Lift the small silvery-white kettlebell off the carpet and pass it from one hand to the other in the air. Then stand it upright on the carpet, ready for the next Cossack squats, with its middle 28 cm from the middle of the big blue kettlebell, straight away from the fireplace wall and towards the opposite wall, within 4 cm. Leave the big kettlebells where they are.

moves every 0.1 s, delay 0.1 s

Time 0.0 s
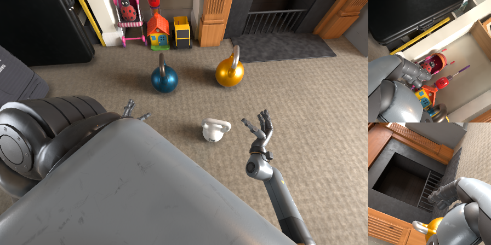C563 R574641327461482590590516541096t517487622i529606624m506607625r482607621e575615194 L442653347559482578580504440096t517513622i529394624m506393625r482393621e417602237

hold
R500501500501501506500t500506502i499494501m500494500r501494500
R499502500503501516500t500511502i499489501m500488500r501488500
R498503500505502527500t500511501i499489501m500488500r501488500
R497503500506503534500t500512500i499488500m500488500r501489500
R496504499506503537500t500510500i499488500m500488500r501488500
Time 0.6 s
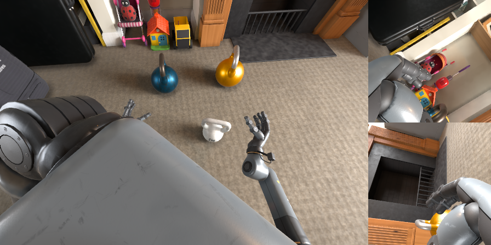C563 R574641327471467590582539541080t517498624i528595625m506596625r483595621e573616195 L442653347559482578580504440096t517513622i529394624m506393625r482393621e417602237

R496504499505503538500t500511500i499489500m500488500r501488500
R496503499505502538500i500495500m500492500r501493500
R495503500504502538500t500509500i500497500m500499500r500496500
R495503500504502538500t500501500i500498500m500498500r500498500
R496502499504501538500t500503500i500496500m500496500r500496500
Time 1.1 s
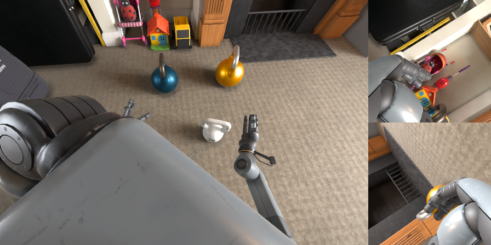C563 R573643327511450586532584544054t517512624i527583625m506584625r484582621e566619194 L442653347559482578580504440096t517513622i529394624m506393625r482393621e417602237

R495502500504501538500t500503500i500497500m500498500
R495503500504503538500t501515498i499492499m500496499
R494503500504504538500t499500500i500499500m500499500
R494503499503505538500t500508499i500494500m500495500e473505495
R494503500502505535500t499494500i500503500m500500501e464506497
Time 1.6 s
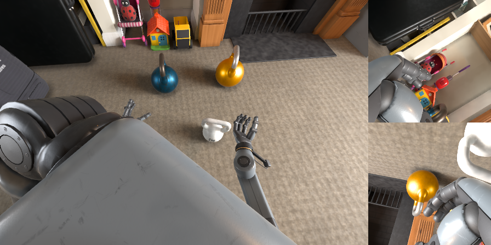C563 R571644327545464582476583550043t517519623i526577625m506579624r485579621e561620192 L442653347559482578580504440096t517513622i529394624m506393625r482393621e417602237

R495503500502506529500i500502500e477504500
R496503500501507526500m500502500e498501502
R496503501499506525500e508499503
R495504501497506526500
R494506500496506528500
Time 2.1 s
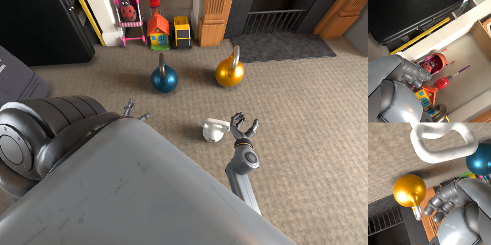C563 R569647327567498574440557556048t516515623i526579625m506579625r485579621e555621192 L442653347559482578580504440096t517513622i529394624m506393625r482393621e417602237

R495508500495504529500
R495508501495502531500
R495508501495501533500
R495508501496500535500
R496509500498500537500
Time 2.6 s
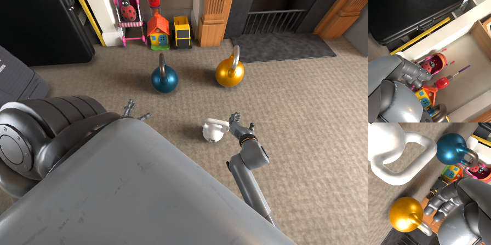C563 R566653327557543570418518555048t516515623i526579625m506579625r485579621e570618195 L442653347559482578580504440096t517513622i529394624m506393625r482393621e417602238

R497510500500500538500
R497509501502501538500
R497510501503502539500
R498510500503503539500
R499511500503504538500
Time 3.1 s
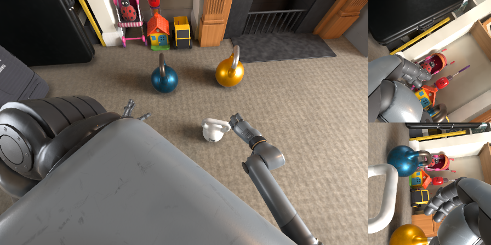C563 R562660327516569571429458557048t516515623i526579625m506579625r485579621e584610196 L442653347559482578580504440096t517513622i529394624m506393625r482393621e417602238

R499511500503506538500
R498511500502508538500
R497511500501509538500
R497511501500510537500
R497509501499510533500
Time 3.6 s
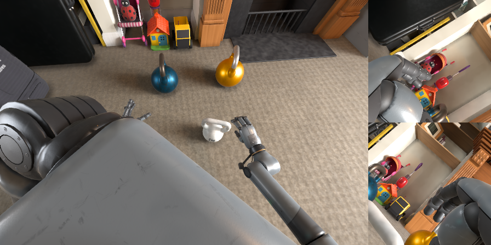C563 R560666327478564574485423562048t516514623i526579625m506579625r485579621e588608203 L442653347559482578580504440096t517513622i529394624m506393625r482393621e417602237

R497508500498509527500
R498506500498506518500
hold
hold
R499501501
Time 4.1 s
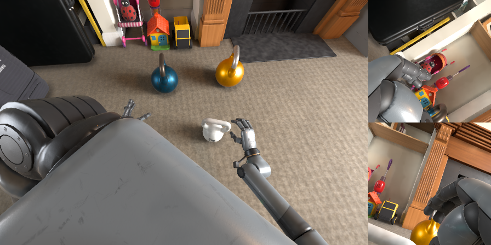C563 R558668327467558575512424564048t516514623i526579625m506579625r485579621e585611203 L442653347559482578580504440096t517513622i529394624m506393625r482393621e417602237

R495506507501500501500
R490511514501500502500
R487516521501500502500
R487519524
R489518523500501501500
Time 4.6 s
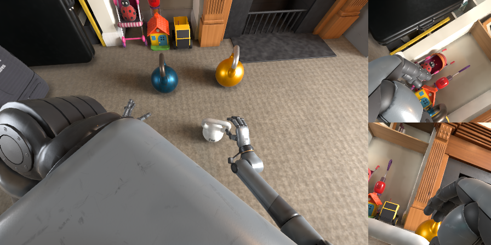C563 R553675336465556576514423563048t516514623i526579625m506579625r485579621e578613216 L442653347559482578580504440096t517513622i529394624m506393625r482393621e417602238

R491515520t500503501i500497500m500497500r500497500
R493511516t500505501i500495500m500495500r500495500
R494509512t500505500m500495500r500495500
R497506507t500505500i500495500m500495500r500495500
Rt500505500i500495500m500495500r500495500
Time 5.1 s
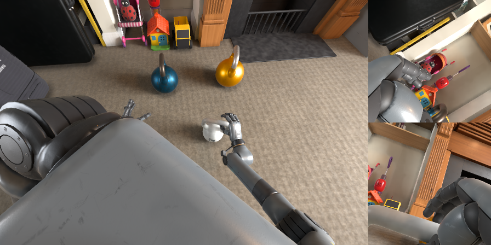C563 R549680343466555576515424563039t516519624i526575625m506575625r485575621e570613228 L442653347559482578580504440096t517513622i529394624m506393625r482393621e417602237

R501500500i500495500m500495500r500495500
Rt500504500i500495500m500495500r500495500
Rt501500500i500495500m500495500r500494500
Rt500499500i500495500m500495500r500494500
Ri500495500m500495500r501494500
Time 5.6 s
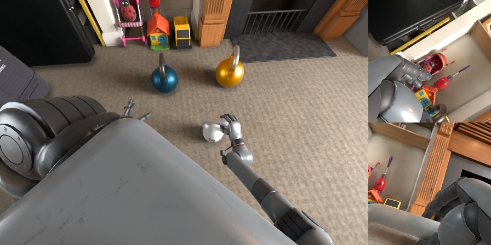C563 R549681344466556576515424563028t517522624i525567625m506567625r486567621e569613229 L442653347559482578580504440096t517513622i529394624m506393625r482393621e417602237

Ri500495500m500495500r501494500
Ri500495500m500495500r501494500
Ri500495500m500495500r501494500
Ri500495500m500495500r501494500
Ri499495500m500495500r501494500
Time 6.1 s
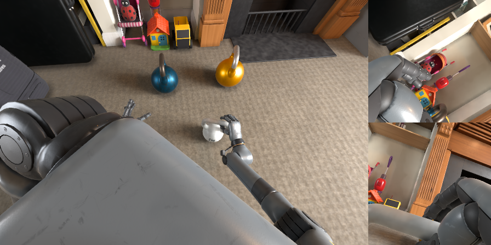C563 R550681344466556576515424563022t517521624i525560625m506560625r486558621e569613229 L442653347559482578580504440096t517513622i529394624m506393625r482393621e417602237

Ri499494500m500495500r500495500
Ri499494500m500494500
Rt500507499i500498499m500499499r500497499
Rt501516497i500495497m500498498
Rt502523494i499491495m500497497
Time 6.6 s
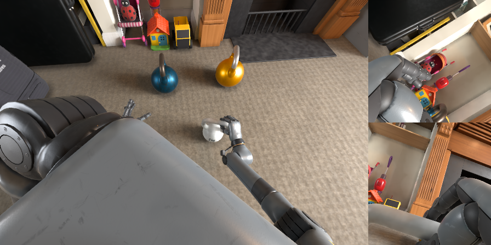C563 R550681344466556576515424563013t517524624i524554624m506554624r487551621e569613229 L442653347559482578580504440096t517513622i529394624m506393625r482393621e417602238

Rr500499500
Rt502519495i499488496m500497499r500498500
Rt502521494i499487494m500498499
R499494501t503524492i499484493m500497499r500499500 L504498500500501502500t500495501i499505501m500506500r501506500
R496488502t503525492 L512496501500502506500t500489502i499511501m500511500r501511500
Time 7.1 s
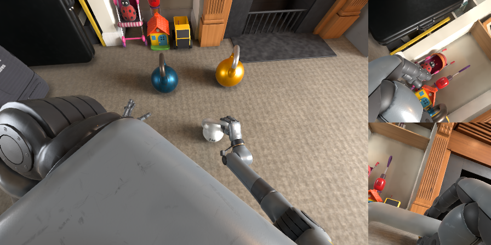C563 R549681343466556576515424563007t516527623i524553624m506549621r487549621e569613229 L443653347560483578580505440096t517512622i529395624m506394625r482394621e417602237

R495481502t504525492e514499488 L521494502500504511500i499511501m500512500r501512500
R494474503t505527491i499487494e515499485 L529491503501506515500t500489500i499512500m500512500r501512500
R491469505t506527491e511501483 L533490503501506516500t500489500i499512500m500512500r501512500
R487465507501499500500e505503483 L534491503502507517500t500490500i499512500m500512500r501512500
R481459509e498506486 L534492502502507517500t500488500i499510500m500511500r501511500
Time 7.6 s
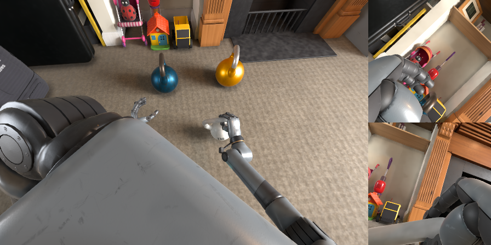C563 R546672345466556576515424563005t511528622i524552624m506548621r487549621e573613223 L457650348569498573571523433067t517496624i527413625m506412625r484412621e418602236

R474459513e487508491 L534493502502507517500t500493500i500502500m500501500r500505500e497501503
R471467516e479509499 L533494501503508517500t500500499i500501500m500501500e496500504
R471480516e475507507 L531495500503508517500t500498500i500502500m500503500r500502500e498503502
R474490513e477505510 L530496499503508517500t500494500i500505500m500504500e500502501
R479496508e482503509 L528497498503509516500t501482498i499511499m500506499e499503503
